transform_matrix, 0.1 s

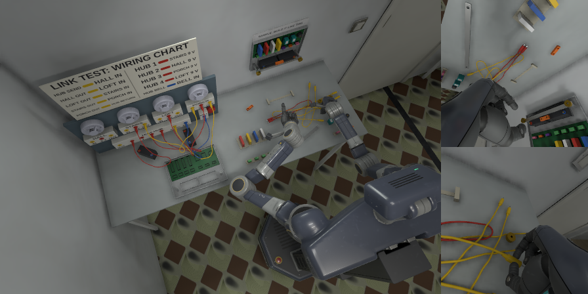R 632 -287 47, 2 -1 -100, 82 -57 2, 0, tips 17 36 105, 18 56 108, 6 44 66, -10 41 58, -22 40 53. L 614 9 281, 97 -26 0, 7 25 96, 15, tips 15 -25 124, 16 -68 125, 6 -43 74, -10 -40 66, -22 -39 59. Base. Camera 90 488 1474, 34 -10 -93, -34 -94 -3
right matrix: 0.572 0.820 0.018 0.632 0.820 -0.572 -0.012 -0.287 0.001 0.022 -1.000 0.047; gripper: 0.000; thumb: 0.017 0.036 0.105; index: 0.018 0.056 0.108; middle: 0.006 0.044 0.066; ring: -0.010 0.041 0.058; little: -0.022 0.040 0.053
left matrix: 0.248 0.071 0.966 0.614 0.933 0.253 -0.258 0.009 -0.263 0.965 -0.003 0.281; gripper: 0.015; thumb: 0.015 -0.025 0.124; index: 0.016 -0.068 0.125; middle: 0.006 -0.043 0.074; ring: -0.010 -0.040 0.066; little: -0.022 -0.039 0.059
base: 0.000 0.000 0.000

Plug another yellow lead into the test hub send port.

right matrix: 0.482 0.872 0.082 0.636 0.876 -0.481 -0.037 -0.287 0.007 0.089 -0.996 0.089; thumb: 0.019 0.046 0.100; index: 0.022 0.044 0.100; middle: 0.006 0.044 0.063; ring: -0.010 0.041 0.057; little: -0.021 0.041 0.051
left matrix: 0.248 0.071 0.966 0.614 0.932 0.253 -0.258 0.009 -0.263 0.965 -0.003 0.281; gripper: 0.016; index: 0.015 -0.068 0.125; middle: 0.006 -0.043 0.075; ring: -0.010 -0.040 0.065; little: -0.021 -0.039 0.059
